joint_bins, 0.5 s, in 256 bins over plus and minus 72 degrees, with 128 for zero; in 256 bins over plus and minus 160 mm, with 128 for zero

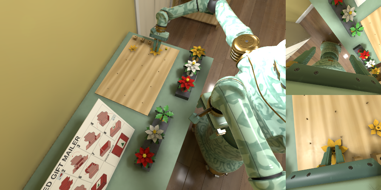R joints 91 97 -98 80 -71 71 -104, 418 -586 771, 31 39 -87, 78 -63 0, 14. L joints 137 18 -84 102 -99 122 -133, 411 28 1071, 0 0 -100, 0 -100 0, 110. Torso joints 184. Base. Camera 658 184 1696, -7 -45 -89, -97 24 -4

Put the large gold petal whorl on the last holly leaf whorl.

130 131 144 143 112 139 144 23 128 128 128 128 128 128 128 255 128 128 128 128
